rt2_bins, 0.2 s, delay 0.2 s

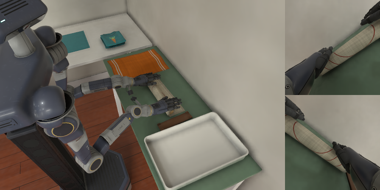R 557 -43 795, 47 3 -88, 88 7 47, 29, tips 55 104 74, 26 142 99, 4 153 103, -18 145 98, -40 122 85. L 542 178 795, 46 3 -88, -88 -6 -47, 30, tips 56 -104 74, 27 -143 97, 5 -153 102, -17 -142 101, -40 -123 85. Base. Camera 221 -670 1681, 21 66 -72, 93 -36 -6

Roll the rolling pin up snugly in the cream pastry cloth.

0 129 128 127 128 128 128 178 128 128 128 128 128 128 128 128 128 128 128 128 128 128 128 128 128 127 128 128 128 176 128 128 128 128 128 128 128 128 128 128 128 128 128 128 128 128 128 128
